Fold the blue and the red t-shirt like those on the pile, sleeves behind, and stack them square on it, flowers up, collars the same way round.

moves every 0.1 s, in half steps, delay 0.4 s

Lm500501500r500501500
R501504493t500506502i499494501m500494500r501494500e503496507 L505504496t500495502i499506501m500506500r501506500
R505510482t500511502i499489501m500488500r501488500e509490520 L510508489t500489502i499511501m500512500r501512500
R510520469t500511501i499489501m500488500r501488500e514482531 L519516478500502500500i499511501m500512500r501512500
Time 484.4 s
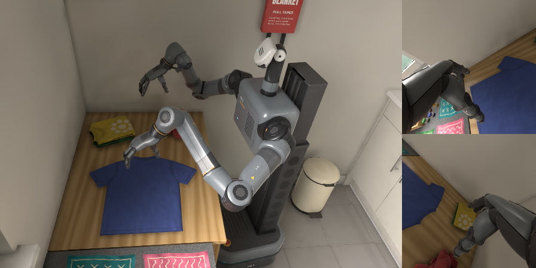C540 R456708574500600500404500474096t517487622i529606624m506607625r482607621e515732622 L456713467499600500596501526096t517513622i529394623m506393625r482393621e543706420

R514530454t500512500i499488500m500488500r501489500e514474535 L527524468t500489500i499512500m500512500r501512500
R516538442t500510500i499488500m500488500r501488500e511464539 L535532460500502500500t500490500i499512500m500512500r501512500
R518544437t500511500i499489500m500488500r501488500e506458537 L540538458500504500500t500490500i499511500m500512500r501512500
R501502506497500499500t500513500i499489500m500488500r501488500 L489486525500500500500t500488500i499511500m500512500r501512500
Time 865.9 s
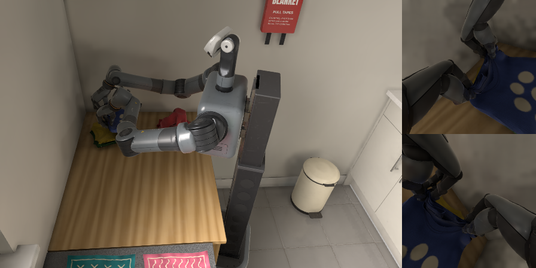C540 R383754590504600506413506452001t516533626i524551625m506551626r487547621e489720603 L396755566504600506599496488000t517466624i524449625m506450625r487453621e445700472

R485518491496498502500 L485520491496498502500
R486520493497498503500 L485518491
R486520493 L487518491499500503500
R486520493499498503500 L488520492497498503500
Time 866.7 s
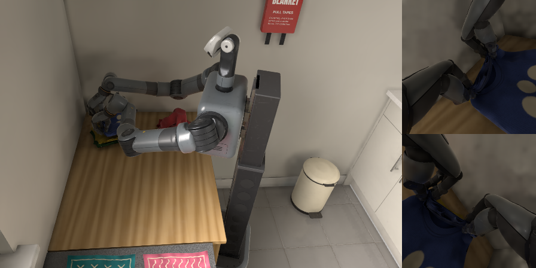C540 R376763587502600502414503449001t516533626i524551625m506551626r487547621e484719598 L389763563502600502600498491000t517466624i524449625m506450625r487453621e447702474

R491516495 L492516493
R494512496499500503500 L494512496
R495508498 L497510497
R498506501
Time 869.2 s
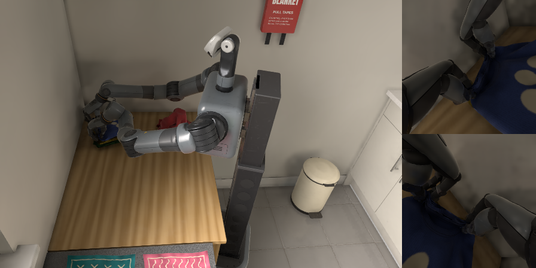C540 R370771583497600498413497452002t515533626i524550625m506551626r487547621e480718592 L384771560497600498599502488000t517466624i524449625m506450625r487453621e449705476

Rt505539484i498481492m500487493
Rt505535486i499485493m500490494r500502500 Lt504467486i498519491m500508496r500498500
R500498500t503518493i500498498m500501497r499510501 L499498498499500503500t502483493i500504497m500497498r499490501
R500496500498500501500t502499497i501514500m500515500r499515500 L499496498t500503499i501488500m500490499r499484501
R498496501t501491498i502518500m500515499r499516500 Lt500510500i501487499m500484500r498482501
R497496499499500503500t501488499i502518500m500514499r499510499 L500496500t500514500i502484499m500484500r499489500e496492500
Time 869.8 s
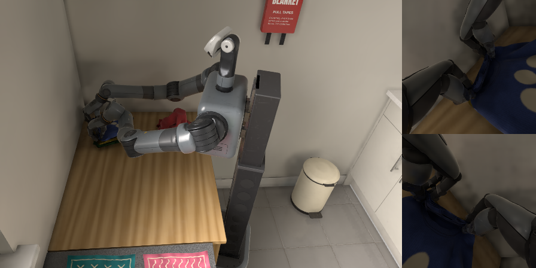C540 R370771583497600499413496452001t515533626i524550625m506551627r487547621e480718592 L384771560497600498599502488000t517466624i524449625m506450625r487453621e449705476

R499496498t500489500i501512499m500508498r499509500 L500496500498500501500m500489500r499492499
R502494499t500496500i500503500m500503499 L500492500t500504500i501494500m500496500
R503490501 L500490500499500503500i500499500
R501486502498500501500t500501500 L500486500t500499500i500501500
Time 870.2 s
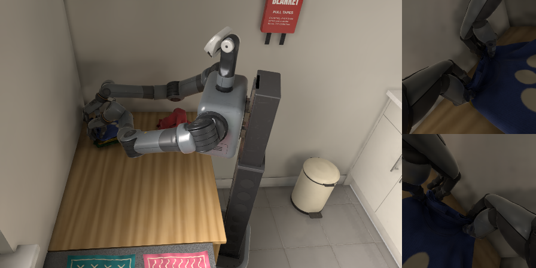C540 R370770583497600498413496452012t517533623i525560625m506563626r486561621e480718593 L383770559496600498599503488010t517467623i525440625m506440624r486439622e448705476

R500486500 L500486500
R500486500499500503500 L500486500t500499500
R500486500 L500486500
R500484500 L500484500499500503500
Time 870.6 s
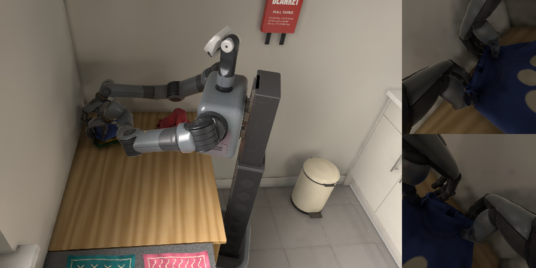C540 R370769583495600498413495452030t517523623i526570625m506570624r485569621e481718593 L383769559495600497599504488031t517477623i526430624m506430624r485431621e448703476

R502480499 L503480501
R503478501 L505478502
R503478503 L503478503
R503478503 L503480503
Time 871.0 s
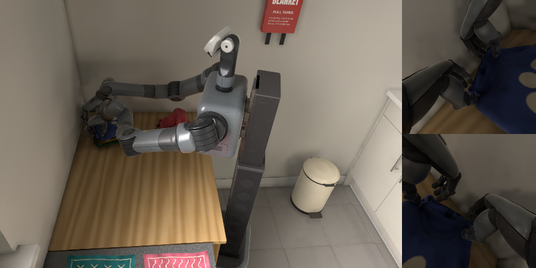C540 R370766583494600497413493452029t517524623i526569625m506569624r485569621e482719594 L383766559495600497599505488029t517476623i526430624m506430624r485431621e447702475

R505478502 L503480501
R505478502 L505478502
R508478503 L509478505
R511480506 L511478504
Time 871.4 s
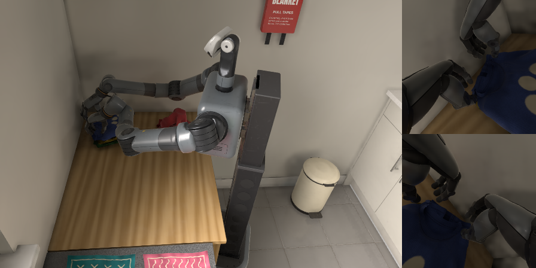C540 R370762584494600497413493452029t517524623i526569625m506569624r485569621e482718595 L384761560494600497599506488029t517476623i526431624m506430624r485431621e446701474

R511480506 L511478506e495486498
R509484505 L509484505
hold
hold
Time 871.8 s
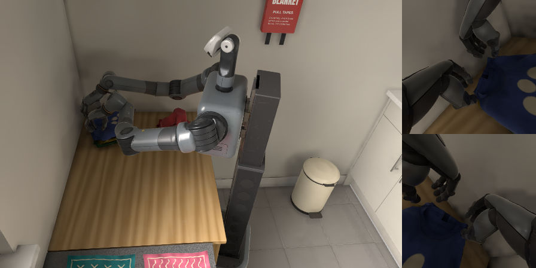C540 R372757584494600497413493452029t517524623i526569625m506569624r485570621e483718597 L385757560494600497599506488029t517476623i526431624m506430624r485431621e446699473

hold
L500500500
hold
R499498498
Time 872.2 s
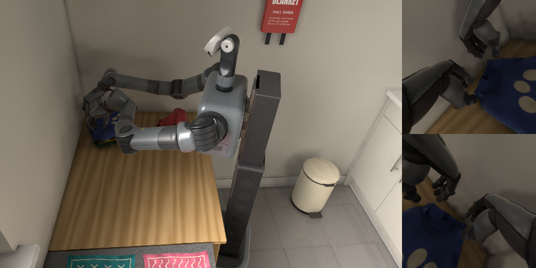C540 R374754585494600497413493452029t517524623i526569625m506569624r485570621e485719599 L387754561494600497599506488029t517476623i526431624m506430624r485431621e445698473

hold
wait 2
R505496502 L506496504
R513492505503500501500 L514492507502500499500
R523490512 L522488510
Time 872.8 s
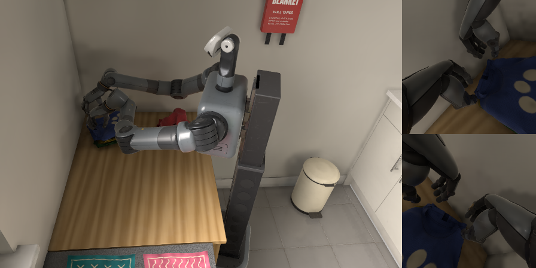C540 R373754585494600497413493452029t517524623i526569625m506569624r485570621e484719599 L387754561494600497599506488029t517476623i526431624m506430624r485431621e445698473

R531488515504502498500 L529488511504502500500
R536486517504502498500 L536486517504502500500
R539486518504500500500 L540488519504502500500
R540490521506500499500 L540490521506502499500
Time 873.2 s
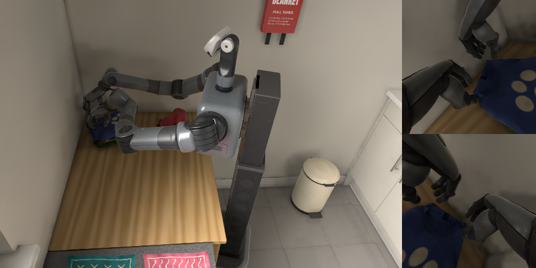C540 R375753586494600498413493452029t517524623i526569625m506569624r485570621e486719600 L389753562494600497599506488029t517476623i526431624m506430624r485431621e445697473

R540494521505502498500 L540494521
R540498521504502498500 L540496521504500498500
R542498520504502498500 L542498520504502498500e501502508
R543500522504502498500 L542500520504502498500e501502508
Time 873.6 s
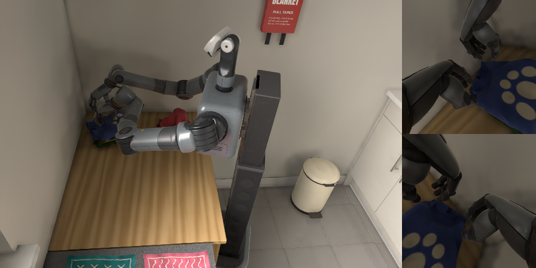C540 R383750590494600501412495452029t517524623i526569625m506569624r485570621e492722604 L397750566494600501599506487029t517476623i526431624m506430624r485431621e445698473

R540502521504502498500 L540502521504502498500e504506509
R538504520504500498500 L538504520504502498500e507508510
R532504516504500498500 L532504518504502498500e506506508
R524504513 L524504513
